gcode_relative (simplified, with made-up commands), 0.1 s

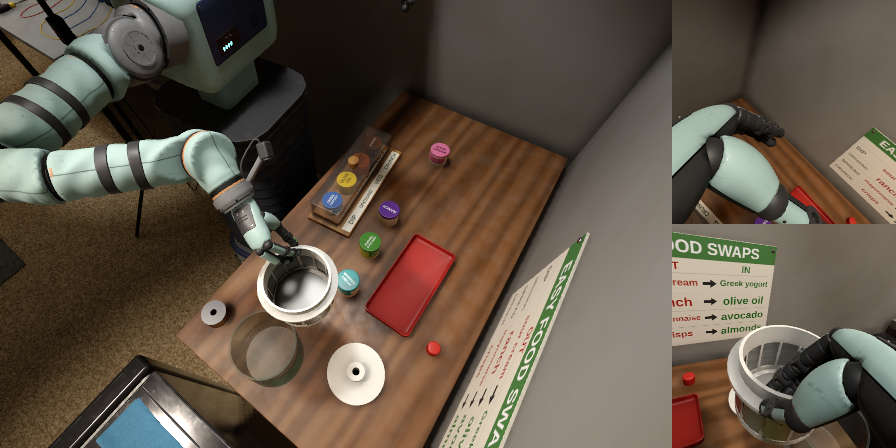R 454 -362 265, 50 29 -82, 60 -80 8, 4, tips 13 29 104, 18 45 105, 4 45 106. L 432 -30 512, 57 -65 -51, -57 -76 32, 81, tips 13 10 103, 18 -89 104, 3 -89 105. Camera 667 -538 778, -29 43 -86, 86 51 -4

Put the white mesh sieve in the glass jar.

T1 G91 G1 X-3.8 Y-19.8 Z-7.9 A0.1 B-0.1 C-3.1 S0.0
